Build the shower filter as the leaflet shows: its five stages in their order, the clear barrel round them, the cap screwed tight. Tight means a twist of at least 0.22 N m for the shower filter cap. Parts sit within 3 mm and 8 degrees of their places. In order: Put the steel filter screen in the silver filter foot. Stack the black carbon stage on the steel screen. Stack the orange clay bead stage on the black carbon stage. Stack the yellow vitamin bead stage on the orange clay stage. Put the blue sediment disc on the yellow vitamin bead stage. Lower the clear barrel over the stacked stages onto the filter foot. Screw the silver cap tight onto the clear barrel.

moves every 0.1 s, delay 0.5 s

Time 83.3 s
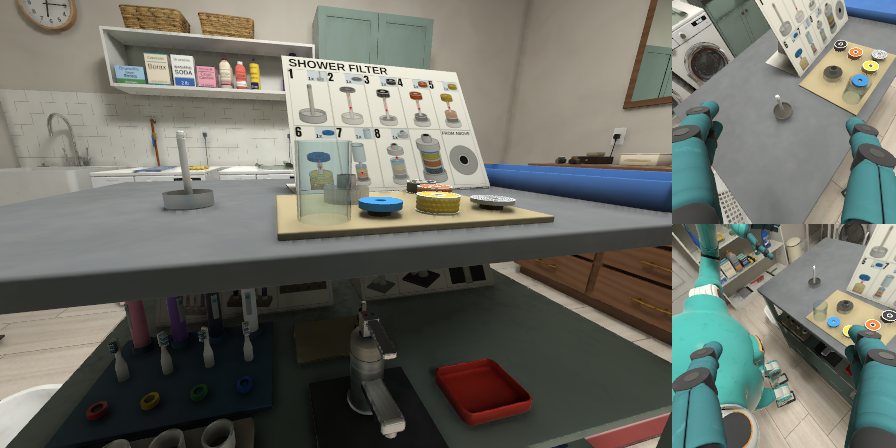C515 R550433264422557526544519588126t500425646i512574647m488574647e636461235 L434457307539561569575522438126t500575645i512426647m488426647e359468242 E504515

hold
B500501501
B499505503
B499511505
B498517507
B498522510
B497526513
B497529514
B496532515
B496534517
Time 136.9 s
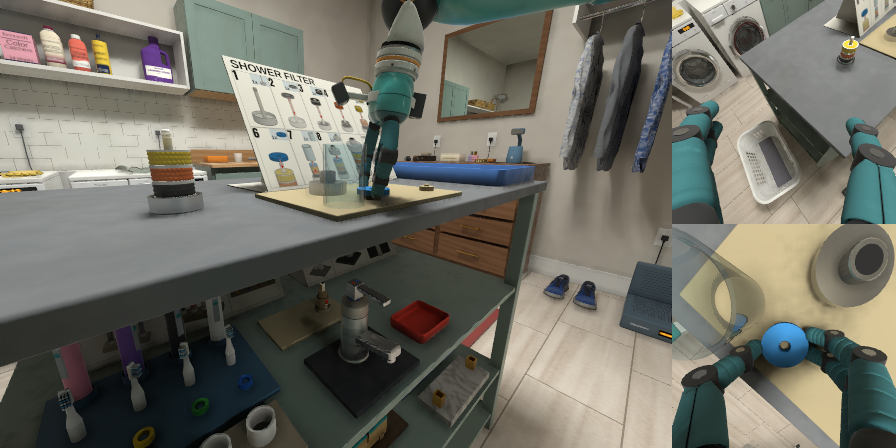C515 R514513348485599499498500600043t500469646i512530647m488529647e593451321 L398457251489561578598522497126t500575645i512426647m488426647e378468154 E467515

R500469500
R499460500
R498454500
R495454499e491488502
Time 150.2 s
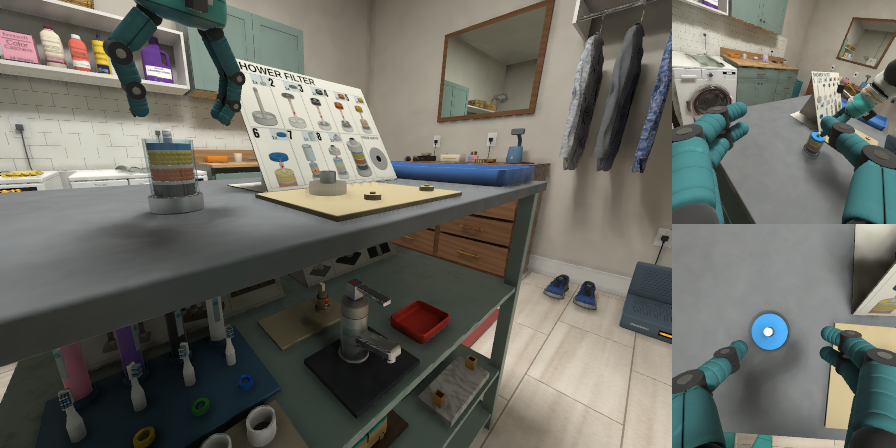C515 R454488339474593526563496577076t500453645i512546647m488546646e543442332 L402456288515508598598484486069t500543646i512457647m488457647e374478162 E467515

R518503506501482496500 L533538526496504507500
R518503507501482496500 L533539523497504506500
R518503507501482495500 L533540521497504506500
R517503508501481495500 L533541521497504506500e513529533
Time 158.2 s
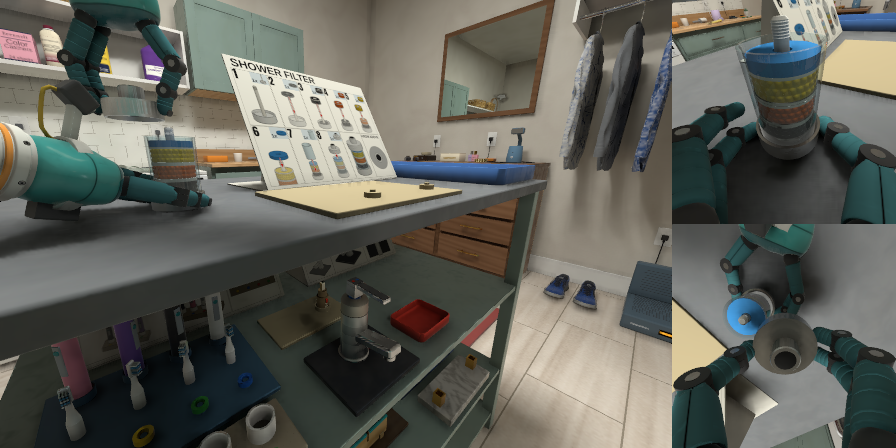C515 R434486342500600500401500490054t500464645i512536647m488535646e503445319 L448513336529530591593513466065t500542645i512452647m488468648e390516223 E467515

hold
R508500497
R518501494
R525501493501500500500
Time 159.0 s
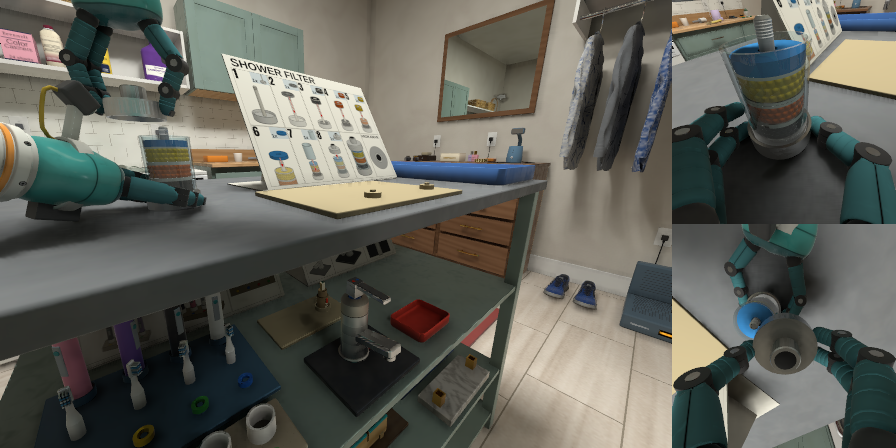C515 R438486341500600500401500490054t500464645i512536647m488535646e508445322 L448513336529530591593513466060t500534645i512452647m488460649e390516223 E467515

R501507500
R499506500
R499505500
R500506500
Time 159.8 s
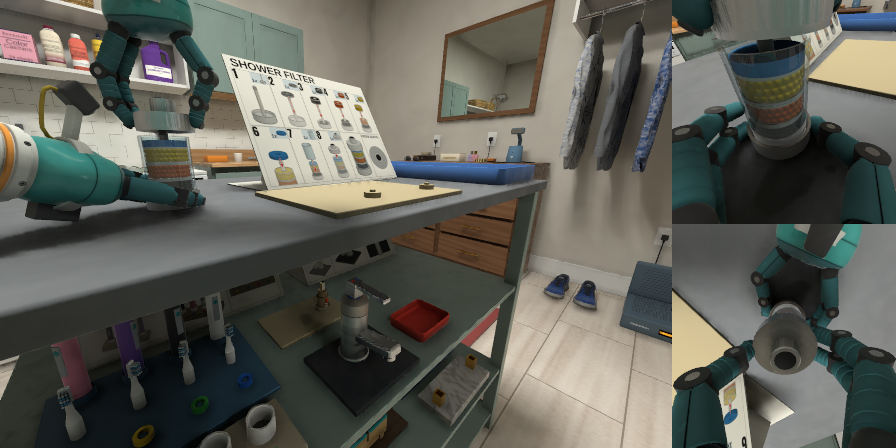C515 R446490339500600501401500490054t500464645i512536646m488535646e518447328 L448513336529530591593513466060t500533645i512452647m488460649e390516223 E467515

R499503500
R499498500
R497498500
R495498500
R497500501
R499502501e500497499
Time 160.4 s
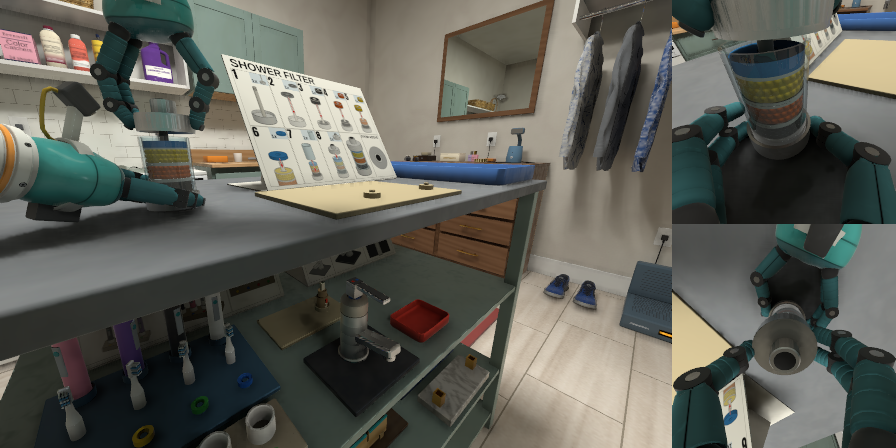C515 R446491339499600501401500490054t500464645i512536646m488535646e518447328 L448513336529530591593513466060t500533645i512452647m488459649e390516223 E467515

R500504500
R500503500
R500505500
R500504500
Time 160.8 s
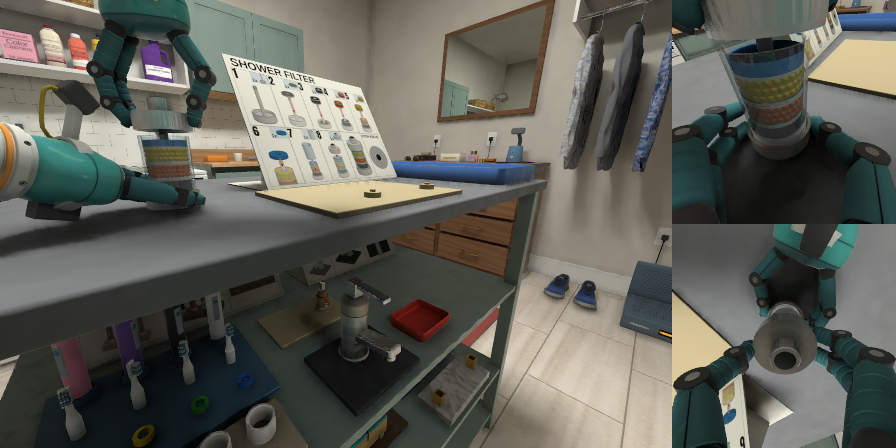C515 R445490339500600500401500490054t500464645i512536646m488535646e517447327 L448513336529530591593513466060t500533645i512452647m488459649e390516223 E467515

hold
hold
R500501500500504500500
R500501500500510500500
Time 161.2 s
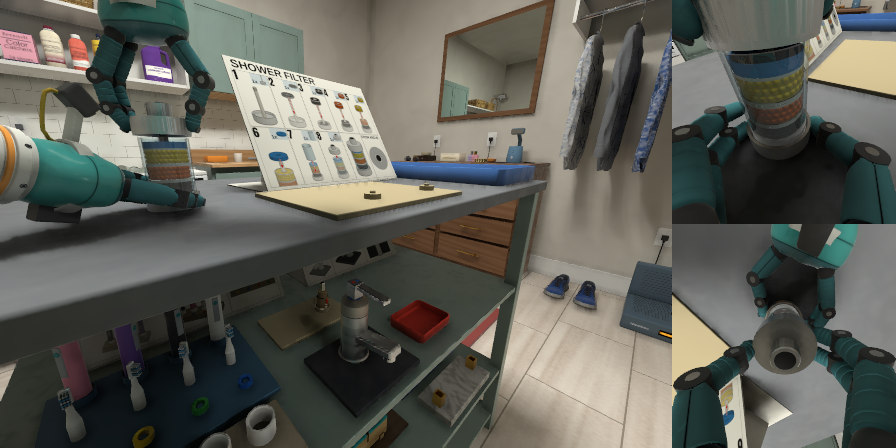C515 R445492339500600500401500490054t500464645i512536646m488535646e517447327 L448514336529530591593513466060t500533645i512452647m488459649e390516223 E467515

R500501500500526500500
R500501499500542501500
R500501499500550501500e503497500
R500501500499551500500
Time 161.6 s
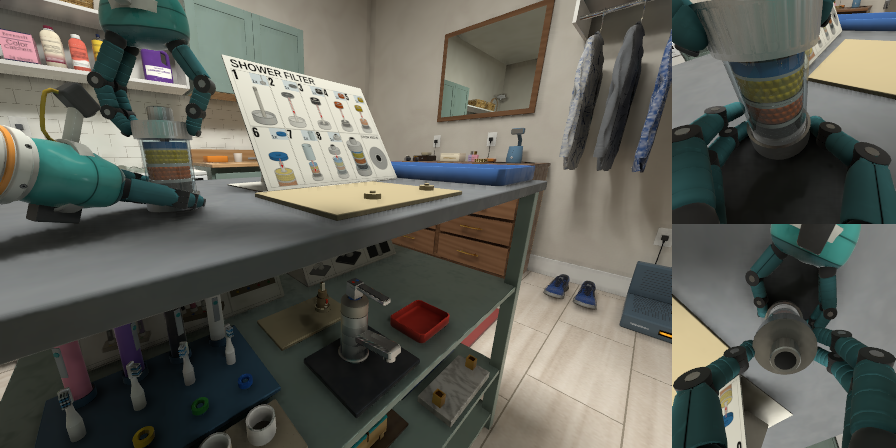C515 R445493339500600501400500490054t500464645i512536646m488535646e517447327 L448514336529530591593513466060t500533645i512452647m488459649e390516223 E467515

R500501500499551500500
R500501500500551500500e501496499
R500501500500551500500
R499501500500551500500
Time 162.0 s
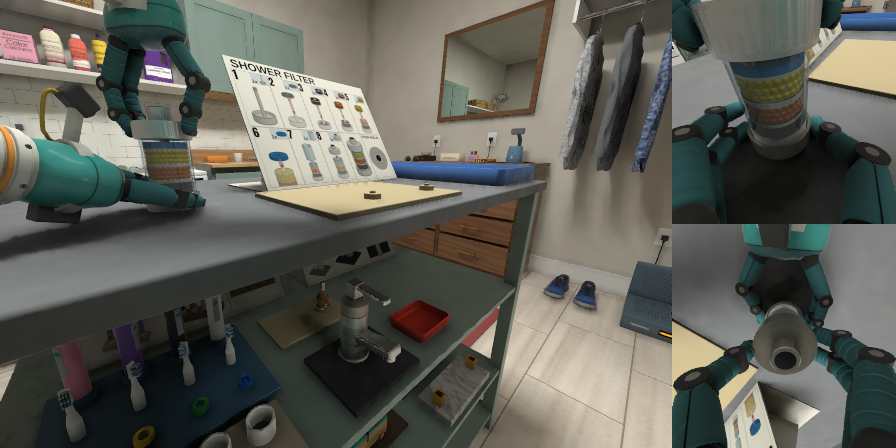C515 R445493338500600501406500535054t500464645i512536646m488535646e518447327 L448514336529530591593513466060t500533645i512452647m488459649e390516223 E467515

R499501500500551501500e500494499
R499501500500551501500
R500501500500551500500
R500501500500551500500
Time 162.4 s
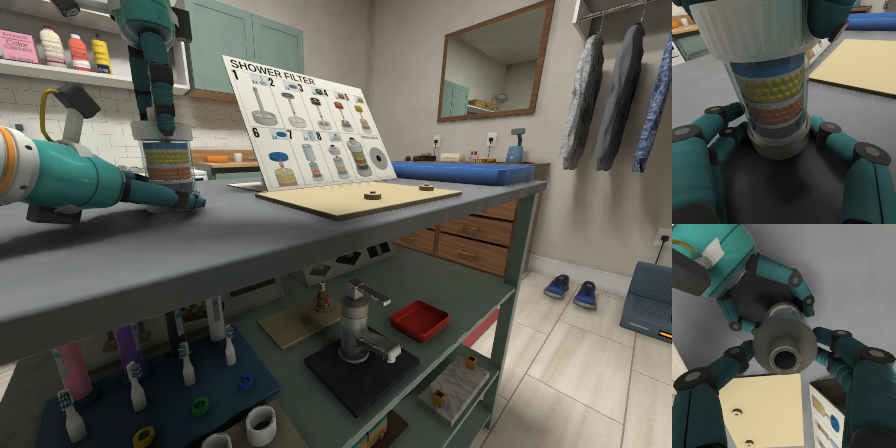C515 R445493338500600500455500589054t500464645i512536646m488535646e517445327 L448514336529530591593513466060t500533645i512452647m488459649e390516222 E467515

R499501500500552500500
R500501500500551500500e499494498
R500501500500551501500
R500501501500547501500
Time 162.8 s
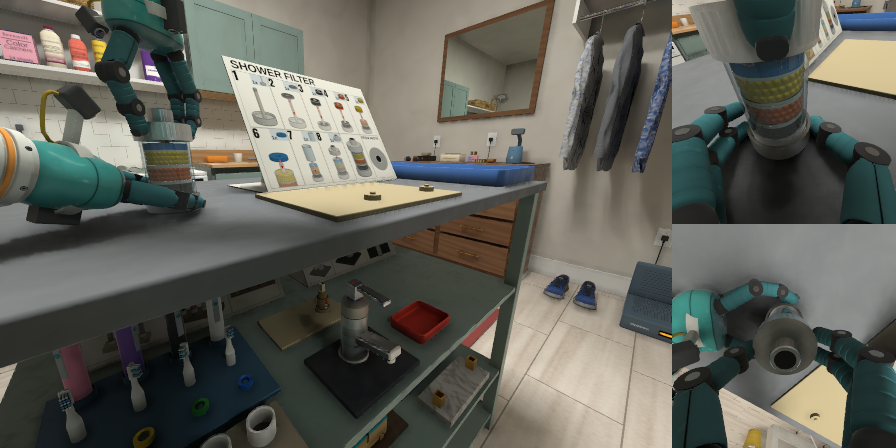C515 R444493338500600500528500596054t500464645i512536646m488535646e517444326 L448514336529530591593513466060t500533645i512452647m488459649e390516222 E467515

R500501501499531500500
hold
hold
hold
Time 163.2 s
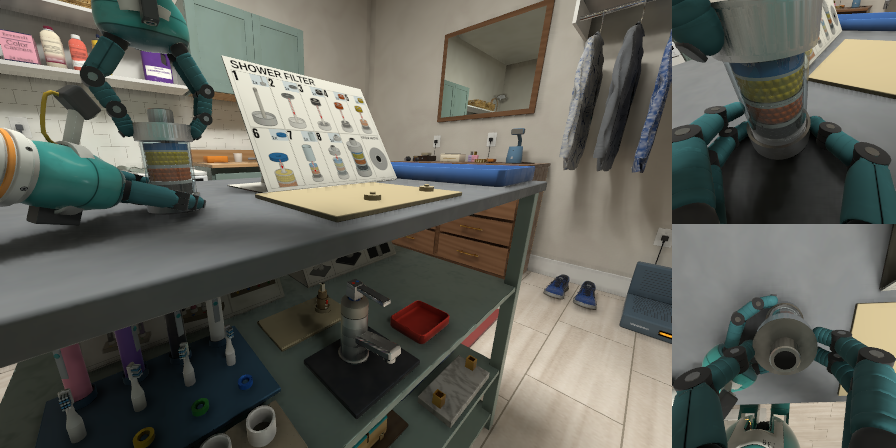C515 R444493338501600501586499551054t500464645i512536646m488535646e518442326 L448514336529530591593513466060t500533645i512452647m488459649e390516222 E467515

Rt500513498i500489499m500489499
R500501500501499501500t500501500i500499500m500499500
R500501500501497501500t500499500i500501500m500501500
R500501500500492500500t500498500i500503500m500503500
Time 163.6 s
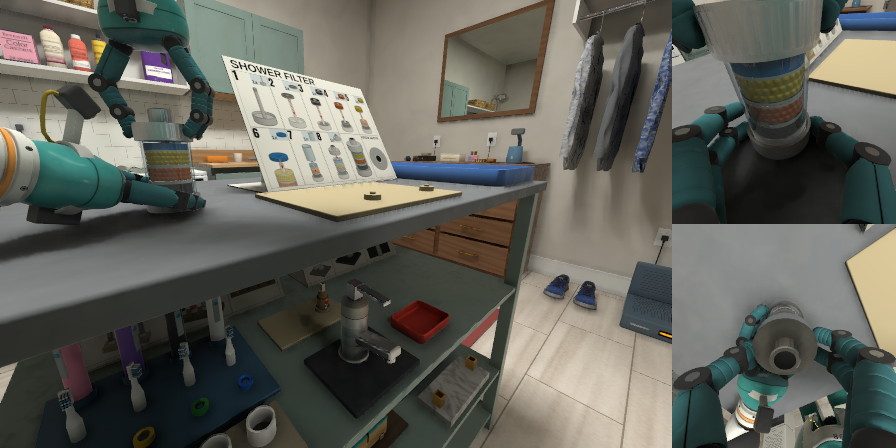C515 R444493339501600500599499516054t500464645i512536646m488535646e517442326 L448514336529530591593513466060t500533645i512452647m488459649e390516222 E467515

R499501500500474500500t500497500i500504500m500504500
R500501500500455500500t500496500i500505500m500505500e499502501
R500500499500445500500t500496500i500503500
R501499499500444500500
R501500500500444500500
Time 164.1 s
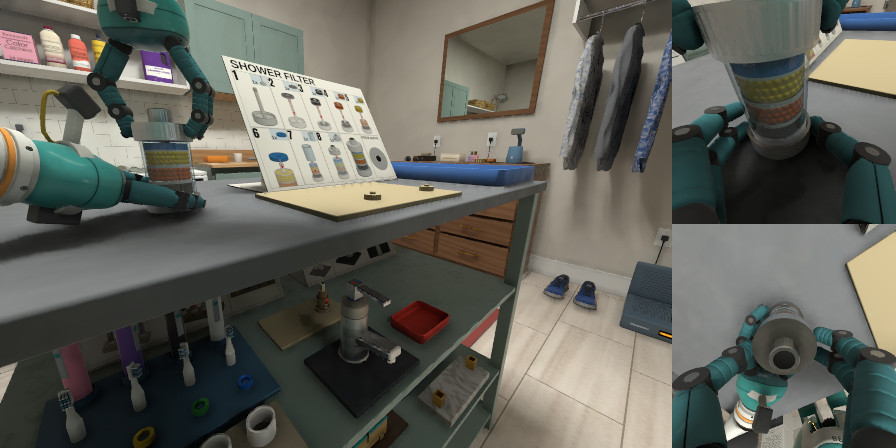C515 R444493339500600501598500521059t500461645i512538647m488537647e518442326 L448514336529530591593513466060t500533645i512452647m488459649e390516222 E467515

R500500500500445500500e499503501
R500499500500445500500
R500499500500444500500
R501501500500444500500e501503501
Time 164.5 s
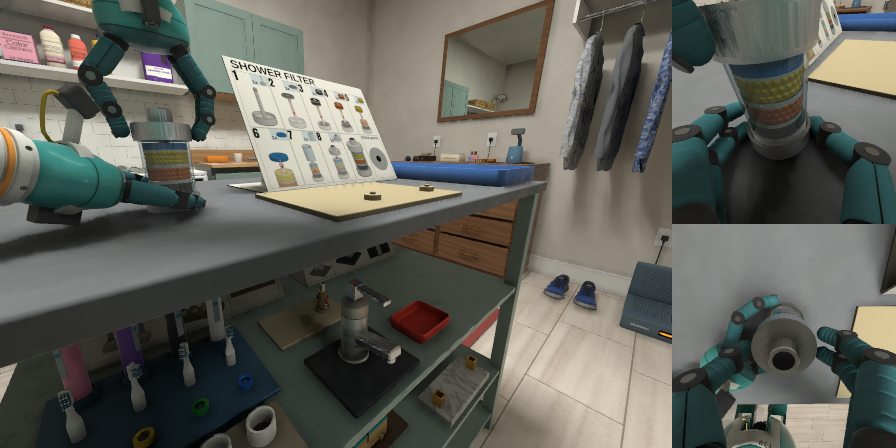C515 R444494338500600500558500581067t500457645i512542647m488542647e518444326 L448514336529530591593513466060t500533645i512452647m488459649e390516222 E467515

R501501500500444500500
R501499500501444500500
R500499500501444500500
R500501501500444500500e499503501
